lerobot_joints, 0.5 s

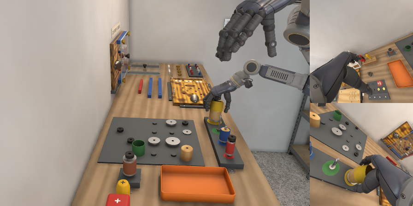R joints 28 -27 21 122 25 -60 -28, 277 -382 81, 2 -6 -100, 93 -36 4, 68, tips 14 6 125, 24 89 125, 6 89 125, -10 41 58, -22 41 52. L joints -59 93 53 97 -75 -97 -33, 506 106 459, 0 0 -100, -100 0 0, 96, tips 15 12 123, 21 -106 124, 4 -106 125, -13 -107 122, -28 -104 102. Torso joints 735. Base. Camera 821 569 574, -24 -88 -41, -97 24 4
{"right_j1.pos": 27.7, "right_j2.pos": -26.5, "right_j3.pos": 21.0, "right_j4.pos": 121.8, "right_j5.pos": 24.5, "right_j6.pos": -59.9, "right_j7.pos": -28.4, "right_grip.pos": 71, "right_thumb_x.pos": 14.0, "right_thumb_y.pos": 5.6, "right_thumb_z.pos": 124.5, "right_index_x.pos": 24.1, "right_index_y.pos": 88.6, "right_index_z.pos": 125.2, "right_middle_x.pos": 5.7, "right_middle_y.pos": 89.2, "right_middle_z.pos": 125.4, "right_ring_x.pos": -10.3, "right_ring_y.pos": 41.2, "right_ring_z.pos": 57.6, "right_little_x.pos": -22.2, "right_little_y.pos": 41.0, "right_little_z.pos": 52.4, "left_j1.pos": -58.5, "left_j2.pos": 92.5, "left_j3.pos": 52.5, "left_j4.pos": 96.7, "left_j5.pos": -74.5, "left_j6.pos": -96.8, "left_j7.pos": -32.6, "left_grip.pos": 100, "left_thumb_x.pos": 15.1, "left_thumb_y.pos": 12.0, "left_thumb_z.pos": 123.1, "left_index_x.pos": 21.1, "left_index_y.pos": -105.7, "left_index_z.pos": 124.2, "left_middle_x.pos": 4.0, "left_middle_y.pos": -106.2, "left_middle_z.pos": 125.3, "left_ring_x.pos": -12.5, "left_ring_y.pos": -106.9, "left_ring_z.pos": 121.5, "left_little_x.pos": -28.1, "left_little_y.pos": -104.4, "left_little_z.pos": 102.2, "t1.pos": 734.6, "forward.pos": 0.0, "left.pos": 0.0, "turn_left.pos": 0.0}

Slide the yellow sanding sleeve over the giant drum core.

{"right_j1.pos": 27.6, "right_j2.pos": -24.5, "right_j3.pos": 22.7, "right_j4.pos": 126.7, "right_j5.pos": 24.3, "right_j6.pos": -66.7, "right_j7.pos": -27.1, "right_grip.pos": 78, "right_thumb_x.pos": 14.4, "right_thumb_y.pos": 2.2, "right_thumb_z.pos": 124.5, "right_index_x.pos": 24.0, "right_index_y.pos": 91.6, "right_index_z.pos": 125.2, "right_middle_x.pos": 6.5, "right_middle_y.pos": 92.1, "right_middle_z.pos": 125.4, "right_ring_x.pos": -10.3, "right_ring_y.pos": 40.7, "right_ring_z.pos": 65.9, "right_little_x.pos": -20.9, "right_little_y.pos": 39.6, "right_little_z.pos": 58.5, "left_j1.pos": -58.5, "left_j2.pos": 92.5, "left_j3.pos": 52.6, "left_j4.pos": 96.7, "left_j5.pos": -74.5, "left_j6.pos": -96.8, "left_j7.pos": -32.6, "left_grip.pos": 100, "left_thumb_x.pos": 15.1, "left_thumb_y.pos": 12.0, "left_thumb_z.pos": 123.1, "left_index_x.pos": 21.1, "left_index_y.pos": -105.7, "left_index_z.pos": 124.2, "left_middle_x.pos": 4.0, "left_middle_y.pos": -106.2, "left_middle_z.pos": 125.3, "left_ring_x.pos": -12.5, "left_ring_y.pos": -106.9, "left_ring_z.pos": 121.5, "left_little_x.pos": -28.1, "left_little_y.pos": -104.4, "left_little_z.pos": 102.2, "t1.pos": 734.6, "forward.pos": 0.1, "left.pos": 0.2, "turn_left.pos": 0.0}
